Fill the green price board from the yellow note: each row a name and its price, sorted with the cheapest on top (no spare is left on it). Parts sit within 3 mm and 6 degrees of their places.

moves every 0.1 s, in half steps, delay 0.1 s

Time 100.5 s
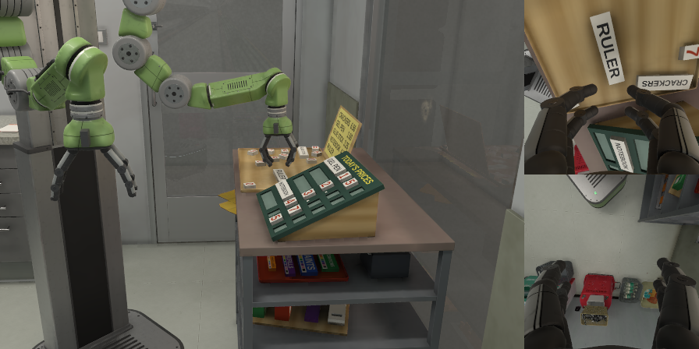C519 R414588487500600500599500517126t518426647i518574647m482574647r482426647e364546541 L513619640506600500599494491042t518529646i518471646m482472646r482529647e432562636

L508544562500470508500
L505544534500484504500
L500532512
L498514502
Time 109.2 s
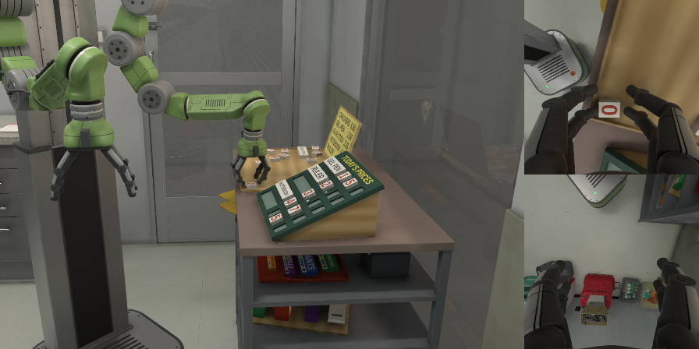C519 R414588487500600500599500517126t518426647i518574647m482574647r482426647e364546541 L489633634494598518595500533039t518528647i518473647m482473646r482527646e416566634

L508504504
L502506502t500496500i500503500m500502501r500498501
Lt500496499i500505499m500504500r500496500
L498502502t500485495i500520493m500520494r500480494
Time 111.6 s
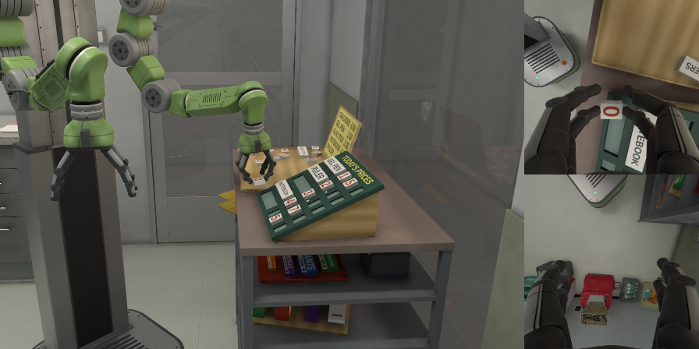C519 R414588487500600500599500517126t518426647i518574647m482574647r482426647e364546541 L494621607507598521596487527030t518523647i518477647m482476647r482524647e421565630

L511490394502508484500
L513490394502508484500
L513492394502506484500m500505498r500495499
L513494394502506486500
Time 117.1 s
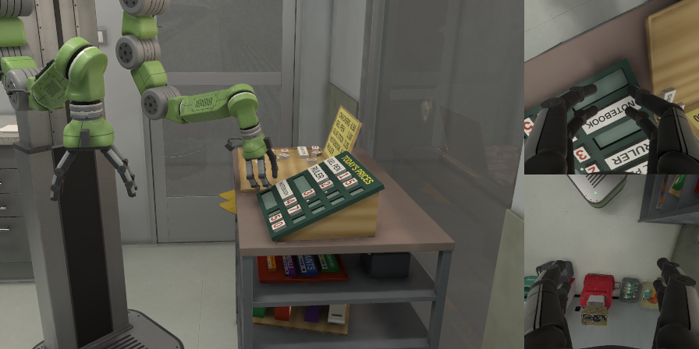C519 R414588487500600500599500517126t518426647i518574647m482574647r482426647e364546541 L501620599526595515524478595042t518529647i518471647m482471647r482529647e421570629

L494500614480430499500
L494502614480430501500
L494502614482430501500
L495502612484430500500
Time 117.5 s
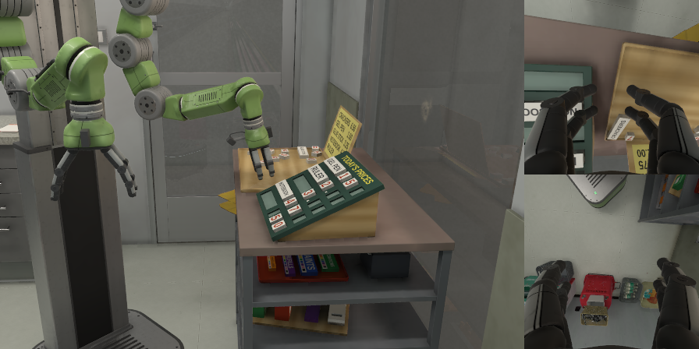C519 R414588487500600500599500517126t518426647i518574647m482574647r482426647e364546541 L500621622519597511475494597042t518529647i518471647m482471647r482529647e414571634

L493502612484428500500
L493502612486428502500
L495502612486428502500
L496502614488428504500
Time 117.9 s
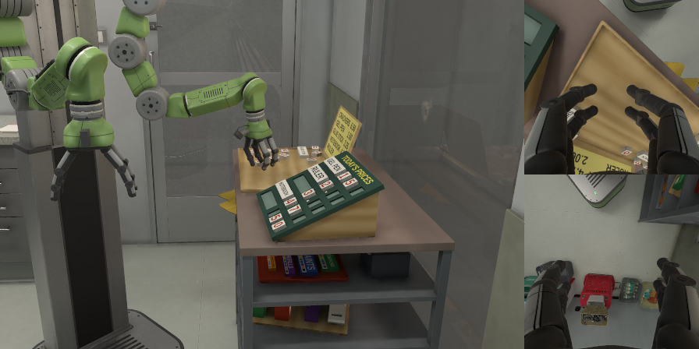C519 R414588487500600500599500517126t518426647i518574647m482574647r482426647e364546541 L498621645514599508431504573042t518529647i518471647m482471647r482529647e413571635

L494504614488428504500
L493504612490430506500
L493506612490428506500
L495506612492430506500
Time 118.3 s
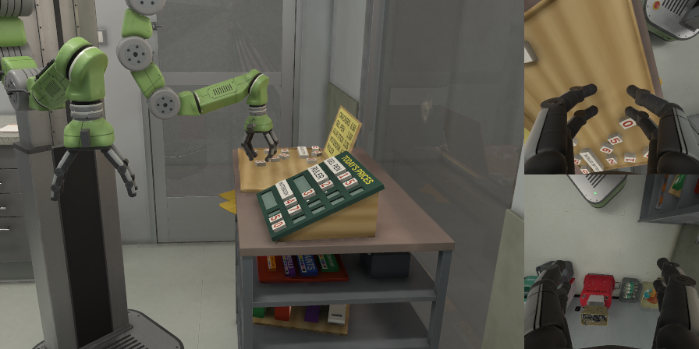C519 R414588487500600500599500517126t518426647i518574647m482574647r482426647e364546541 L497622668507600504405506529042t518529647i518471647m482471647r482529647e420571638

L493506608494432506500
L493510598496440506500
L495514584496452506500
L496522562498470504500
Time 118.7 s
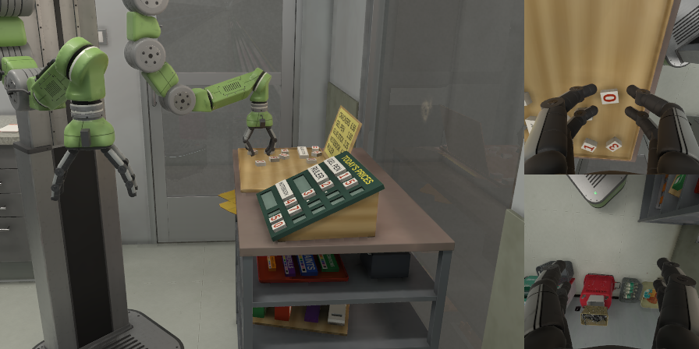C519 R414588487500600500599500517126t518426647i518574647m482574647r482426647e364546541 L496625689502600500401502483042t518529647i518471647m482471647r482529647e430570646

L497528538500486502500
L497526516
L496512504
hold
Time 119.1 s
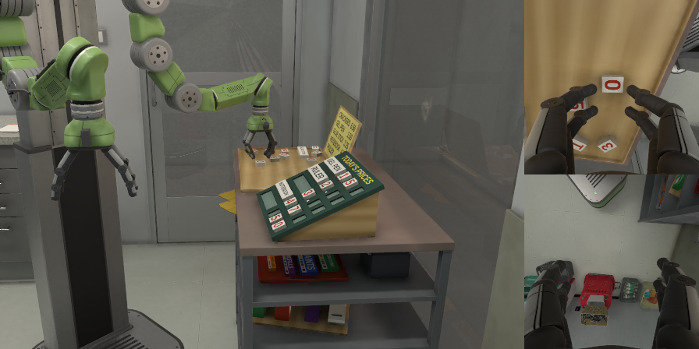C519 R414588487500600500599500517126t518426647i518574647m482574647r482426647e364546541 L496630696500600499404499474042t518529647i518471647m482471647r482529647e434569651

hold
hold
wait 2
L496498498
hold
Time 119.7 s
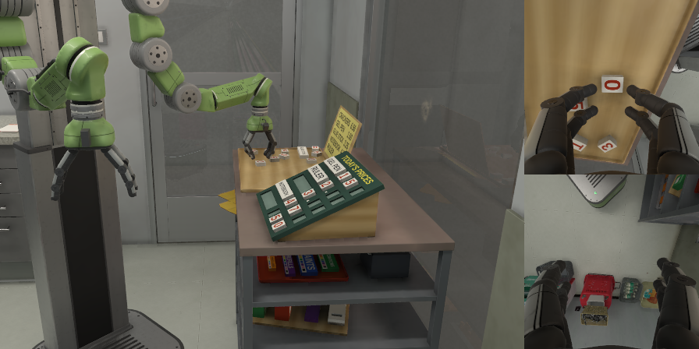C519 R414588487500600500599500517126t518426647i518574647m482574647r482426647e364546541 L496630696500600500403500474042t518529647i518471647m482471647r482529647e433569651

hold
hold
L498516500500498500500
L498532500t500497500i500503500m500503500r500497500
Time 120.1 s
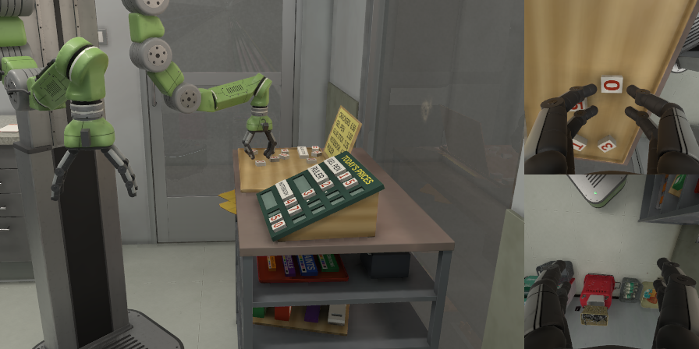C519 R414588487500600500599500517126t518426647i518574647m482574647r482426647e364546541 L496630696500600500403500474042t518529647i518471647m482471647r482529647e433569651

L498528500t500495500i500505500m500505500r500495500
L498510500t500495500i500505500m500505500r500495500
Lt500496499i500506499m500506499r500494499
L496496498t500487496i500519494m500518494r500482494
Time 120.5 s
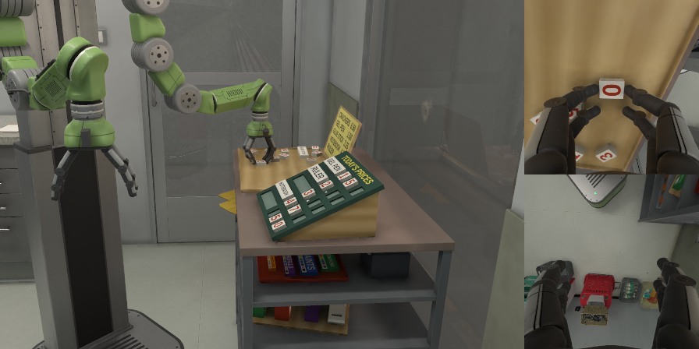C519 R414588487500600500599500517126t518426647i518574647m482574647r482426647e364546541 L496635696500600500404500473033t518524647i518475647m482476647r482525647e433570651

L496488500t500480493i500529489m500527489r500473489
L498478500t500484494i500524491m500518493r500481493
L498470500t500489496i500517494m500502500r500498500
L498468500t500492497i500512496m500494503r500506503
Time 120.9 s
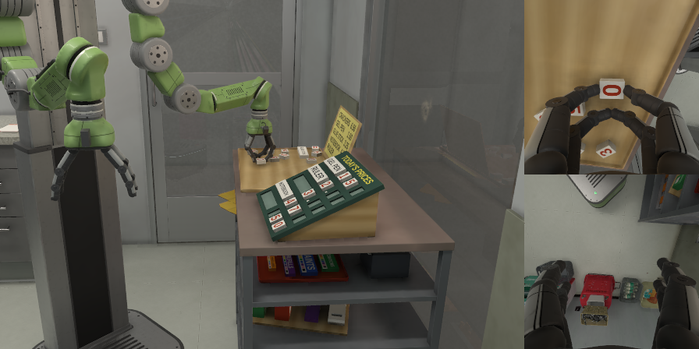C519 R414588487500600500599500517126t518426647i518574647m482574647r482426647e364546541 L496632695500600500404500473029t518523646i518477646m482494640r482506640e433570651

L498470500t500495499i500508498m500491504r500509504
L498476500t500496499i500505498m500490503r500510503
L498486500t500497499i500504499m500492502r500508502
Lt500498499i500502499m500494501r500507501
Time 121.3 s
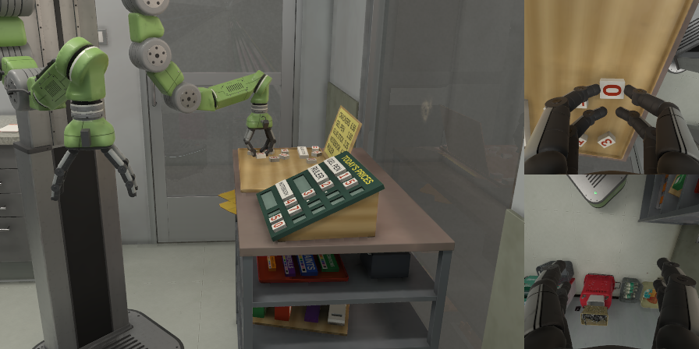C519 R414588487500600500599500517126t518426647i518574647m482574647r482426647e364546541 L496627695500600500404500473031t518524646i518477646m482485644r482516644e433569651

Lm500495501r500505501
Lt500497499i500504499m500498500r500502500
Lt500494499i500509498m500504499r500495499 B500501500
Lt500489497i500516495m500512496r500488496 B502507500
